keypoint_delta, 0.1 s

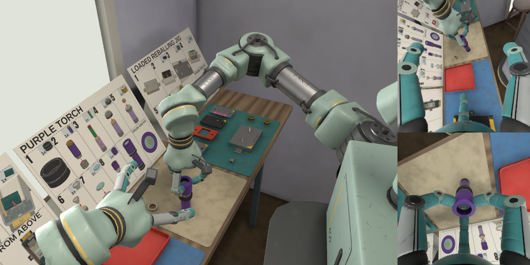R -45 680 659, 3 100 1, -98 3 -21, 33, tips 0 -24 132, 21 13 132, -21 13 132. L -103 512 441, 24 60 77, 96 -5 -26, 142, tips 0 82 147, 71 -41 147, -71 -41 147. Camera 794, -1 61 79, 100 1 0

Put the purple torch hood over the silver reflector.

R500508501486501497514500503t500513492i485491491m516490490 L500500500
